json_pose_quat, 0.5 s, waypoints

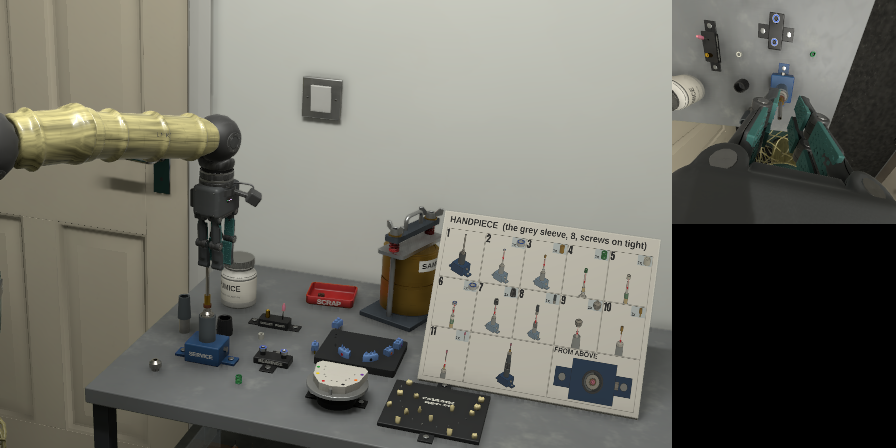R 640 -227 223, 0 0 -100, -57 -82 0, 23. Base. Camera 562 -1902 896, 17 93 -34, 99 -16 5
{"arm": {"position": [0.640, -0.227, 0.223], "rotation": [0.001, 0.954, -0.299, -0.001], "gripper": 0.023}, "base": [0.000, 0.000, 0.000]}

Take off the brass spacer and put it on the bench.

{"arm": {"position": [0.640, -0.226, 0.142], "rotation": [0.001, 0.953, -0.303, -0.001], "gripper": 0.022}}
